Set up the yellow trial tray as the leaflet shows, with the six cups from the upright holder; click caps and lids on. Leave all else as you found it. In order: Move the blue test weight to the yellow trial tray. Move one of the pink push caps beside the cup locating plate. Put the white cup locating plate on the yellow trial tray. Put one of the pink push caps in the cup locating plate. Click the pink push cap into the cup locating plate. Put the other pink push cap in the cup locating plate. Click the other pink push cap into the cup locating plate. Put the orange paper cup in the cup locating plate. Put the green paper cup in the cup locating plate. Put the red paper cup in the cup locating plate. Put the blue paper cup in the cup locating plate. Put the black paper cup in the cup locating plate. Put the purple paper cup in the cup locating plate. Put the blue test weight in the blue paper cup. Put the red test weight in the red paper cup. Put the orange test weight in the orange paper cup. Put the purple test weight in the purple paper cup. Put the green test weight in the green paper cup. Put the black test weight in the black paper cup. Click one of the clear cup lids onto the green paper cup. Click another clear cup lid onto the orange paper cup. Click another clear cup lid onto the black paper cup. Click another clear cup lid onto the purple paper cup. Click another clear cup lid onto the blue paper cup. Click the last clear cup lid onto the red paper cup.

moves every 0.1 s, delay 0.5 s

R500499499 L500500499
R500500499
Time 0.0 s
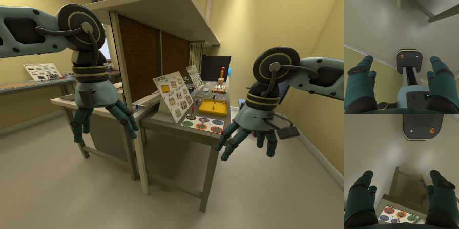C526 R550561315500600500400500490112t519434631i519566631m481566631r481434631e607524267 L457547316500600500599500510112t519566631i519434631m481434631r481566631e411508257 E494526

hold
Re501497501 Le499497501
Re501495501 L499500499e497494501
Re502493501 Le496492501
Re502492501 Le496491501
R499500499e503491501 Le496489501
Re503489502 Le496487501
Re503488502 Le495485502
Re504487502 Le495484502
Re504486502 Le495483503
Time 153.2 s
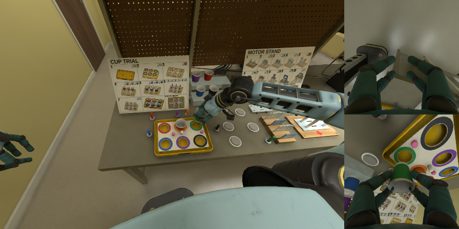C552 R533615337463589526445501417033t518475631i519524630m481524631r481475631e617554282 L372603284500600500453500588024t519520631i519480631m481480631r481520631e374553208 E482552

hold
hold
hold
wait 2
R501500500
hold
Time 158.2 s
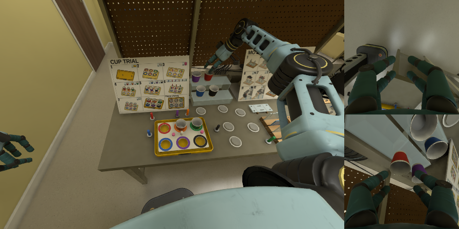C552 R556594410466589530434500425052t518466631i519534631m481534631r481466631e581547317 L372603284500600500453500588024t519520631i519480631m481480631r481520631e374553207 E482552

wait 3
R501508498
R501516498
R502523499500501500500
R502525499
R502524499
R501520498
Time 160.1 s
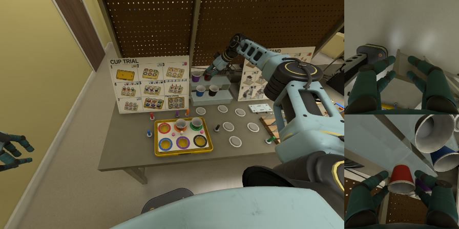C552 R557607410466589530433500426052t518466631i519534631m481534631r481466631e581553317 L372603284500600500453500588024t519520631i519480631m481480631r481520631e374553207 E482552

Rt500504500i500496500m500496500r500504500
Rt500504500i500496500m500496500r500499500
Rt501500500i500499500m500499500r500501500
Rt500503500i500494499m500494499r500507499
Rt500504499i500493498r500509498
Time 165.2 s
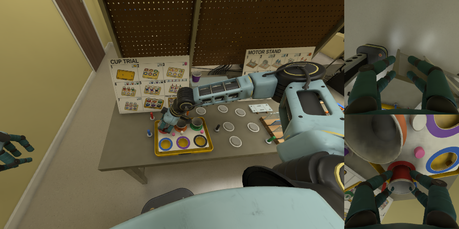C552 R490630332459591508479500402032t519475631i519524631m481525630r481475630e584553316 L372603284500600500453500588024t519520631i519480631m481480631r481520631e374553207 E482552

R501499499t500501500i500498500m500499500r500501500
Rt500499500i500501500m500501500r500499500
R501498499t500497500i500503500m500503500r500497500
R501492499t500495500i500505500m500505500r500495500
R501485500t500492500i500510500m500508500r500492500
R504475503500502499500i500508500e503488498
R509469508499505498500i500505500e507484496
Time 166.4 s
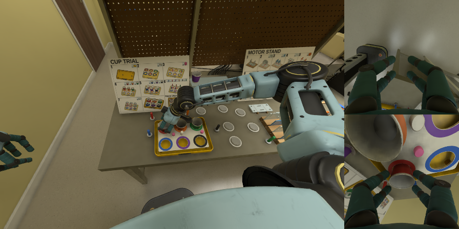C552 R490626332460591509478500402049t519467631i519532631m481532631r481468631e584552315 L372603284500600500453500588024t519520631i519480631m481480631r481520631e374553207 E482552

R544487548493535490500
R545487548492535490500
R545488548491536491500e487491506
R545488548491535492500
R545488548491534493500
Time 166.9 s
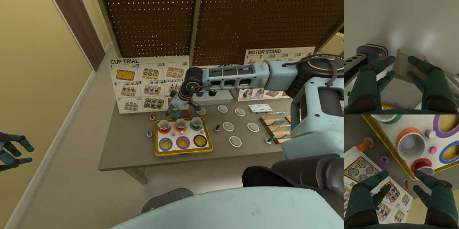C552 R503616346472595515452499412051t519466631i519534631m481534631r481466631e589546312 L372603284500600500453500588024t519520631i519480631m481480631r481520631e374553207 E482552

R545487548491530495500
R544488547492527496500
R538490539494520497500
R529493529496514498500
R517495516
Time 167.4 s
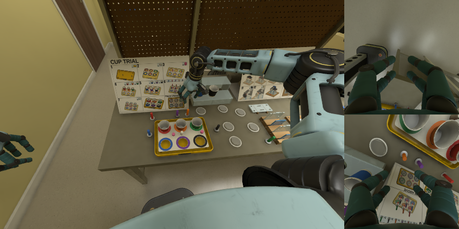C552 R523611368492599511414499449052t519466631i519534631m481534631r481466631e586543314 L372603284500600500453500588024t519520631i519480631m481480631r481520631e374553207 E482552

R508497507
hold
hold
hold
hold
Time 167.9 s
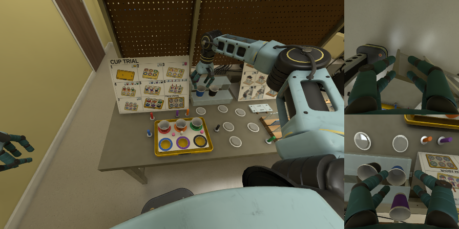C552 R541606386499600500401499483052t519466631i519534631m481534631r481466631e577544318 L372603284500600500453500588024t519520631i519480631m481480631r481520631e374553207 E482552

R501500499
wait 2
R501500499500503500500
R501500499500507500500
R501500499500510500500
R501500499500512500500
R501499499501511500500
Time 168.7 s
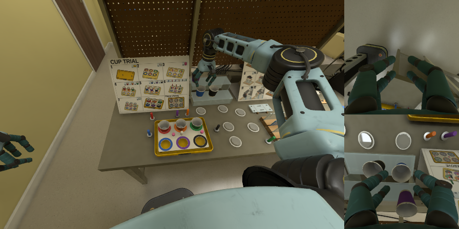C552 R543606388500600500401500485052t519466631i519534631m481534631r481466631e575544318 L372603284500600500453500588024t519520631i519480631m481480631r481520631e374553207 E482552

R501499499501509500500
hold
hold
R501500499
hold
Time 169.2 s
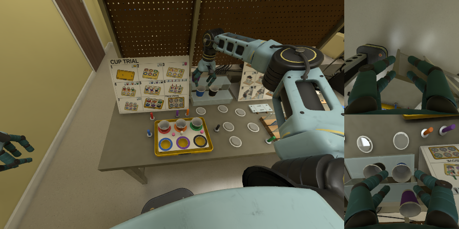C552 R543606388500600500400500498052t519466631i519534631m481534631r481466631e575545319 L372603284500600500453500588024t519520631i519480631m481480631r481520631e374553207 E482552

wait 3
R501507498
R500515498
R500523498
R500526499499500501500
R501524499
R501520499
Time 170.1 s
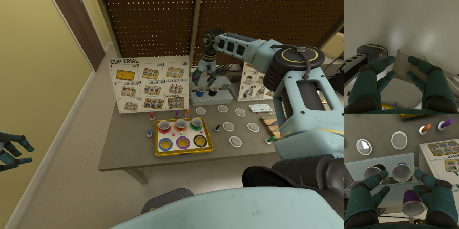C552 R543606388500600500400500504052t519466631i519534631m481534631r481466631e575544318 L372603284500600500453500588024t519520631i519480631m481480631r481520631e374553207 E482552

R501512499
R501505499501500500500
hold
hold
hold
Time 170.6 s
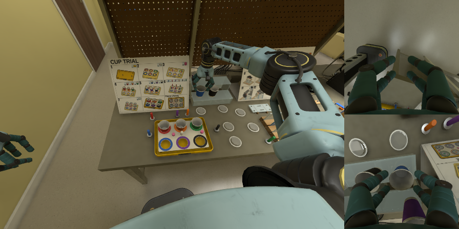C552 R543615388500600499400500504052t519466631i519534631m481534631r481466631e574548319 L372603284500600500453500588024t519520631i519480631m481480631r481520631e374553207 E482552

Rt500511500i500489500m500489500r500511500
Rt500503500i500495499m500495500r500505500
Rt500503500i500496500
Rt500504500i500495500m500496500r500504500
Rt500504500
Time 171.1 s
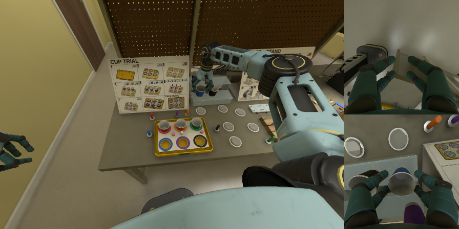C552 R543618388500600500400500504052t519466631i519534631m481534631r481466631e574550319 L372603284500600500453500588024t519520631i519480631m481480631r481520631e374553207 E482552

Rt500504500m500496500r500504500
Rt500501500m500498500r500502500
Rt500504499i500492498m500493498r500507498
R500494497m500492498r500508498
R499485495500499500500t500504499
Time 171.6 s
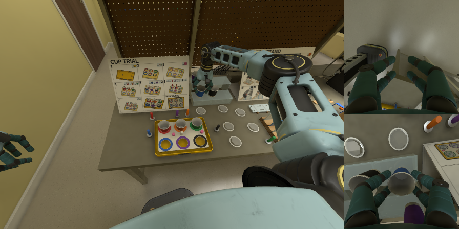C552 R543618388500600500400500504037t519473631i519526631m481527631r481473631e575550319 L372603284500600500453500588024t519520631i519480631m481480631r481520631e374553207 E482552

R492479486500496500500m500494499
R482481471500493500500
R473488456500489500500
R467493446499486500500
R465496443499484500500e514490492
R464498442499482500500
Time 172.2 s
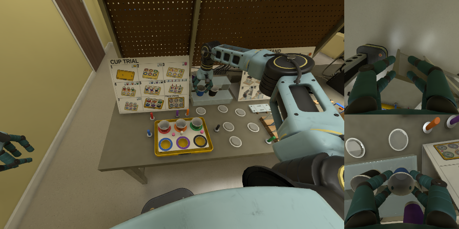C552 R542615387500600500400500503033t519475631i519524631m481524630r481474630e576548318 L372603284500600500453500588024t519520631i519480631m481480631r481520631e374553207 E482552

R464499441499481501500
R464499441499480501500
R464499441498479501500
R464499442498478500500
R464499442498479500500
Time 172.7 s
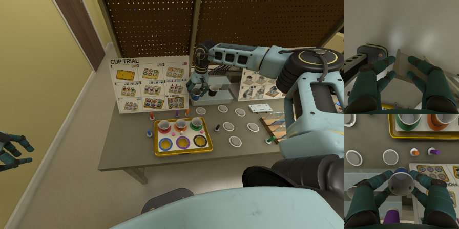C552 R531611370500600501401500487032t519475630i519523631m481524631r481475630e584544315 L372603284500600500453500588024t519520631i519480631m481480631r481520631e374553207 E482552

R464499442499479500500e481492507
R464499441499480500500
R464499441499481501500
R466504444499484501500
R469513448499486501500
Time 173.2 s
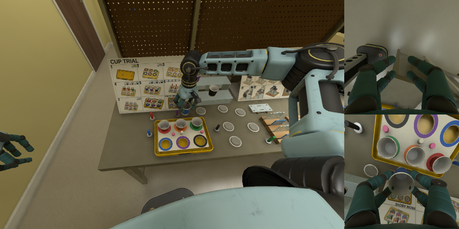C552 R515610345500600501409500458032t519475630i519523631m481524631r481475630e584541314 L372603284500600500453500588024t519520631i519480631m481480631r481520631e374553207 E482552

R476522459499489500500
R485528475499493501500
R494524488499496501500
R499515496
hold
